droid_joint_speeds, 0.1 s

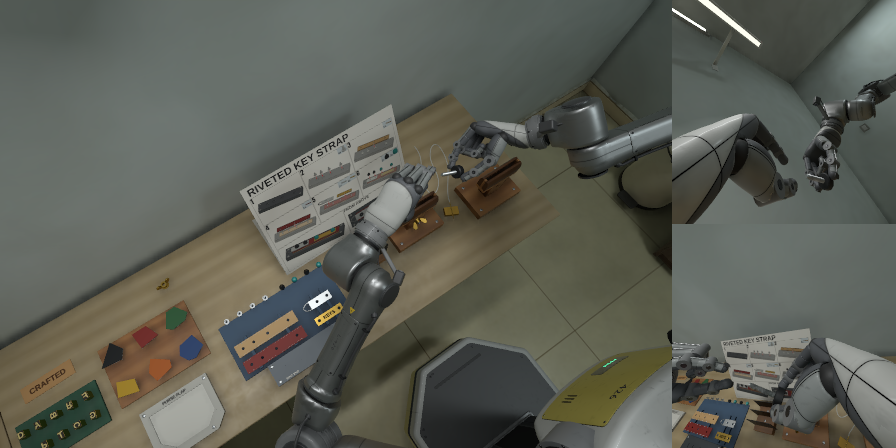R joints 94 72 -89 129 63 -31 122, 600 -48 338, -11 78 -62, 98 -2 -21, 13, tips 15 28 134, 17 66 135, 7 49 67, -11 47 60. L joints 42 52 -25 123 106 -19 -21, 603 44 380, 25 -87 -43, -19 39 -90, 12, tips 15 -31 134, 16 -71 135, 7 -47 80, -11 -44 71. Torso joints 682. Base. Camera 381 403 1135, 30 -20 -93, -55 -83 0

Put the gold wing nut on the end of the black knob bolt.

[0.00, -0.02, 0.00, -0.01, 0.00, -0.01, 0.01, 1.00, 0.000, 0.000, 0.000, 0.000, 0.000, 0.000, 0.000, 0.000, 0.000, 0.000, 0.000, 0.000, -0.01, -0.01, 0.02, -0.01, 0.02, -0.02, -0.02, 0.89, 0.000, 0.000, 0.000, 0.000, 0.000, 0.000, 0.000, 0.000, 0.000, 0.000, 0.000, 0.000, 0.000, 0.003, 0.299, -0.01]
